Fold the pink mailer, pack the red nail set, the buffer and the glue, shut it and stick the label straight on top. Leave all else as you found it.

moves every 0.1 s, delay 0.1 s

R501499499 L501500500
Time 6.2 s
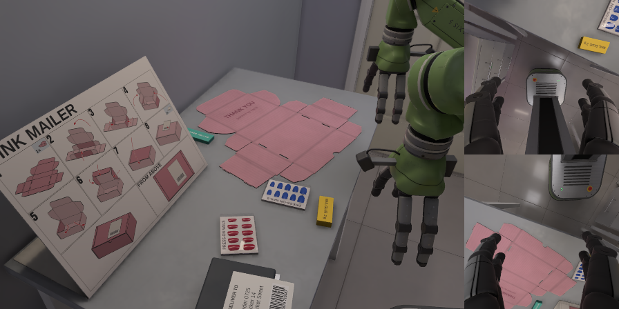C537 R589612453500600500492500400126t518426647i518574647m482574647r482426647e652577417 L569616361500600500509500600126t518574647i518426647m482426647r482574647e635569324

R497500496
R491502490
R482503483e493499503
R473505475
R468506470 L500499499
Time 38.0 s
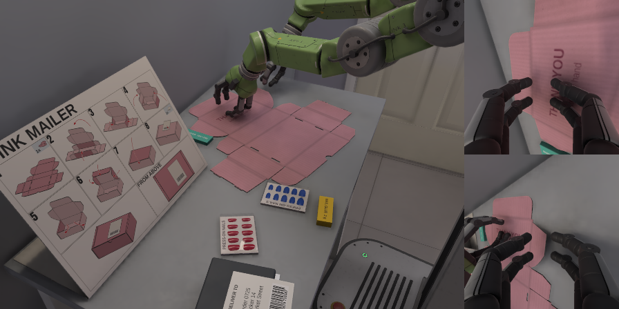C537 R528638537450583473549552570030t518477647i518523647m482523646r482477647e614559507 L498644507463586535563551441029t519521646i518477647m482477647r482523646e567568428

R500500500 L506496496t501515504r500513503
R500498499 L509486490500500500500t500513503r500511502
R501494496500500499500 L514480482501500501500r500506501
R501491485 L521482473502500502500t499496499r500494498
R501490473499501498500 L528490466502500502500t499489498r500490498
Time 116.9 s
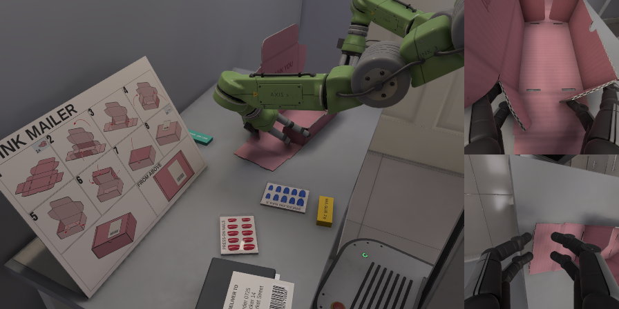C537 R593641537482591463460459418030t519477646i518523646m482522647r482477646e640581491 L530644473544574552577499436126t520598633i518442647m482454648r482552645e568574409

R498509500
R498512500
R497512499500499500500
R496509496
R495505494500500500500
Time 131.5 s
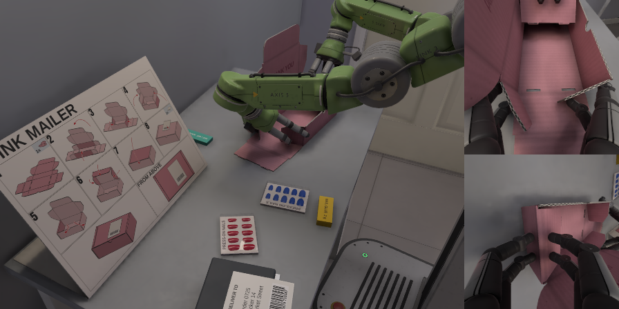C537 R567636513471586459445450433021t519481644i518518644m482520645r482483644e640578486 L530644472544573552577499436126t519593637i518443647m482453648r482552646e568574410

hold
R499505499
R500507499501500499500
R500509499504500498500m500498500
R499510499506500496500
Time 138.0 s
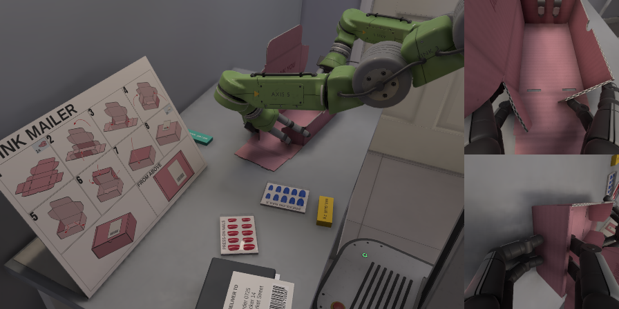C537 R568645514461577450453437439014t519494638i518524646m482524646r482493637e640581487 L530644473543574552577499436126t519597634i518445647m482454648r482553645e568574409

R498497495508500494500t500473509i500506501m500506501r500474510 Li500509501
R498496497511500492500t500478507i500503501m500502501 Li500509501
R498495498513500492500t500493502r500492502
R498496499511500493500t500502500r500500501
R499497500507501495500r500502500
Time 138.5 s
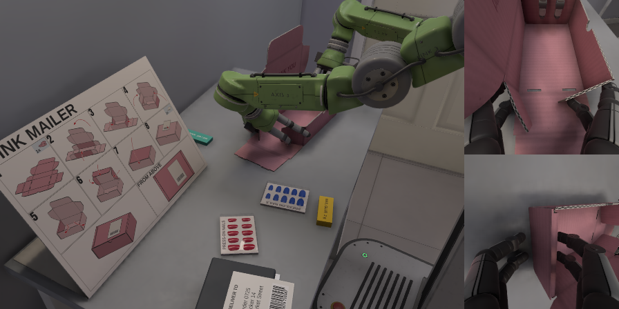C537 R567643513472590466446456428044t519469647i518529647m482529647r482470647e642580483 L530644473543574552577499436126t519597634i518446647m482454648r482553645e568574409

hold
R499500500501500500500
hold
hold
R500501501502500498500t500503500i500497500m500497500r500503500
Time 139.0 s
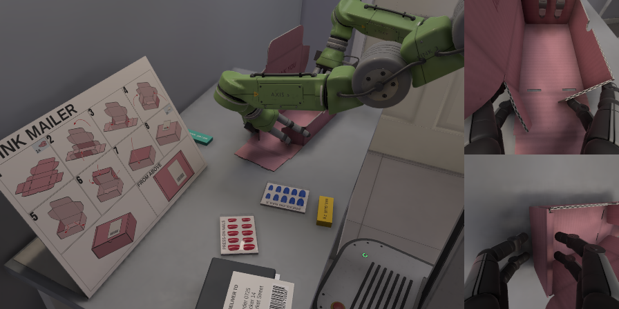C537 R567642513473591469445459427042t519471647i518529647m482529647r482471647e643580483 L530644473543574552577499436126t519597634i518446647m482454648r482553645e568574409

R499501501504500497500t500505500i500495500m500495500r500505500 Lr500496501
R499501500506500496500t500505500i500495500m500495500r500505500
R499501500508500495500t500505500i500495500m500495500r500505500
R499501500509500495500t500505500i500495500m500495500r500505500
R499501500509500494500t500505500i500495500m500495500r500505500
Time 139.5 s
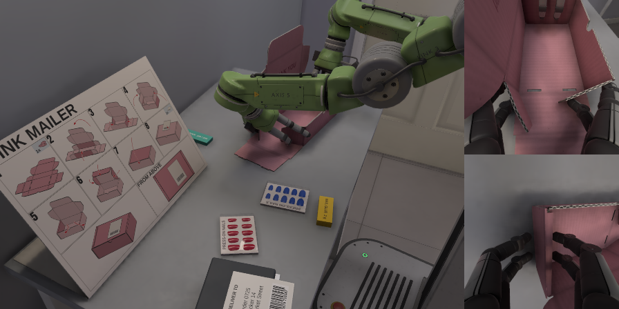C537 R567643513481596481442473423028t519478647i518523647m482522647r482477647e643579482 L530644473543574552577500437126t519597634i518446647m482455648r482554645e569574409

R500501500508500494500t500505500i500495500m500495500r500505500
R499501501508500495500t500505500i500495500m500495500r500505500 L508513499
R499501501507500496500t500505500i500495500m500495500r500505500 L507512496
R499501500505500497500t500505500i500495500m500495500r500505500 L506510493501500500500
Rt500505500i500495500m500495500r500505500 L503506487
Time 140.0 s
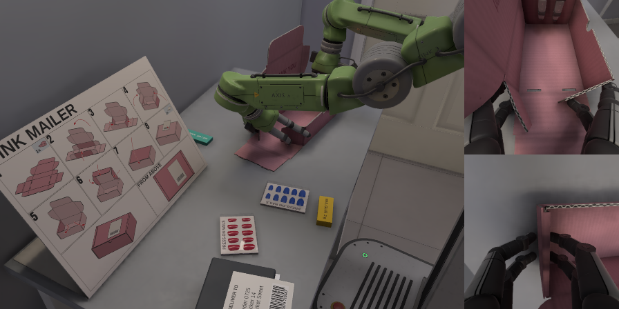C537 R567643514489599494440489421013t519486647i518516647m482515647r482484647e642579482 L530644472543573553578500437126t519597634i518446647m482454648r482553645e569574409

Rt500505500i500495500m500495500r500505500 L500503481501499500500
Rt500505500i500499500m500499499r500505500 L497499480501498500500
Rt500505500r500505500 L495495481
Rt499500500r500505500 L496494486501499501500i500507500
Rr500506499 L497494491500499501500i500506500
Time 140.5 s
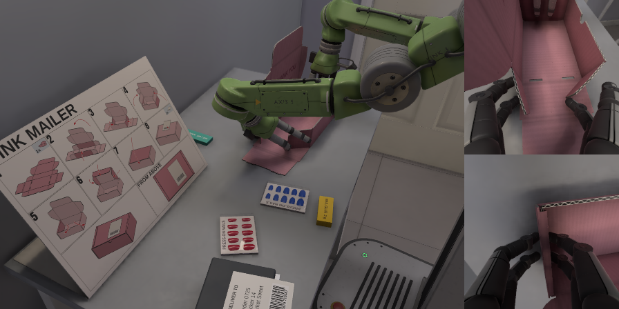C537 R567643513490599494440489421008t519491647i518515647m482517647r482491647e642579482 L528643463542573554579500439126t519597634i518453648m482455649r482550646e571574406

Rt500506497i500491497m500491497r500506497 L500497495i500506500
Rt500515493i500480491m500479491r500516491
R501500500t500523488i500470484m500468484r500526484 Li500503500
Rt500524487i500470482m500467482r500527482 Li500504500
Ri500470483r500526483 Li500506499
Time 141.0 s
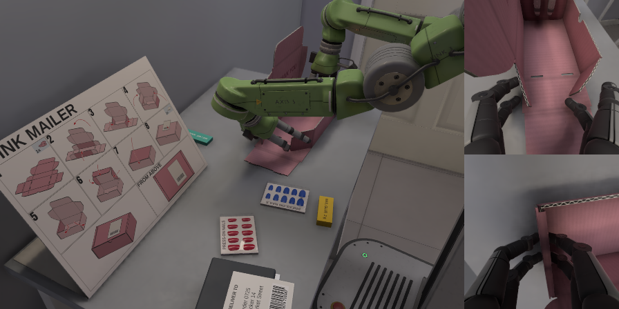C537 R567643514490599494440489420003t518492646i518511646m482515646r482496645e642579482 L527642462541573554579500439123t519597634i518458648m482455649r482550646e572573405

Li500507499
R501499499r500525484 L501499499i500507499
L502499498i500507499
Li500507499
R501499500 Li500508499
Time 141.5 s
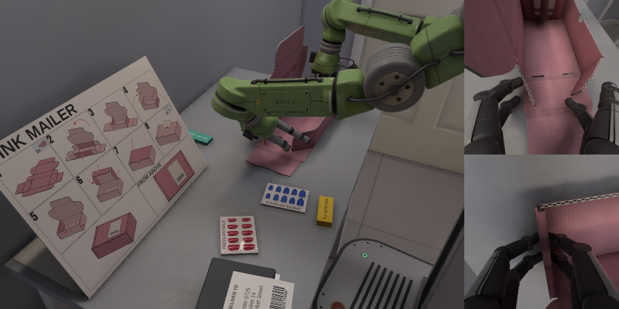C537 R567643513490599494441489420003t518492646i518511646m482516646r482496645e643579482 L528642462541573554579500439117t519597634i518464647m482455649r482550646e572573405

Li500508499
R501500500 Li500508499
Li500507498
Li500507498
Rt501523487r500524485 Li500507498
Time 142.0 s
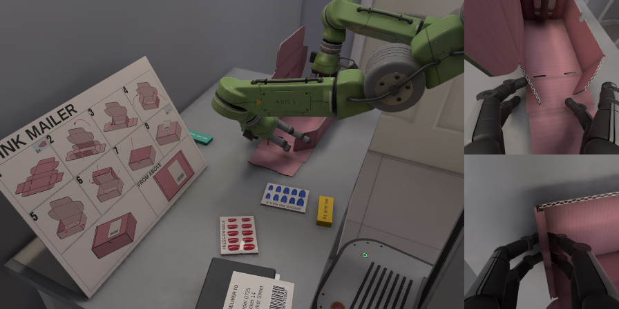C537 R567643513490599494441489420003t518492646i518511646m482516646r482496645e643579482 L528642462541573554579500439111t519597634i518470646m482455649r482550646e572573405

Li500508498
L502500499t499472513i500498501m500499498r500494500
L503500498t499466513m500505498r500488500
L504500498t499470509m500507498r500487500
L504501498t500490502m500505499r500494500
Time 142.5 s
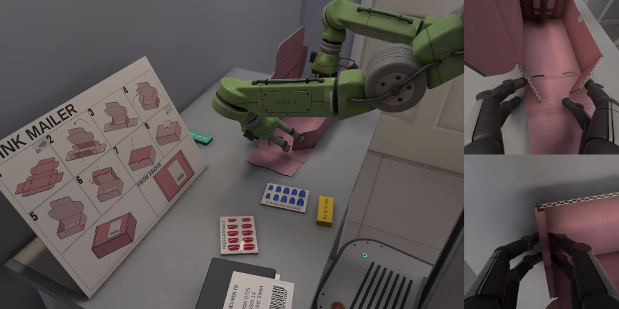C537 R567643513490599494441489420003t518492646i518511646m482515646r482496645e643579482 L528642461541573554579500439083t518566647i518467647m482459647r482540646e573573405

R501499500500501500500 L504501498t500489502i500517496m500512498r500489499
Lt500480503i500531490m500525495r500476495
Ri499471483m499467482r499523486 L502500499t500471502i500540484m500534490r500466490
Lt500483500i500525490m500520494r500480494
Ri499473484m499467482r499523486 Lt500498500i500505499m500500501r500500501
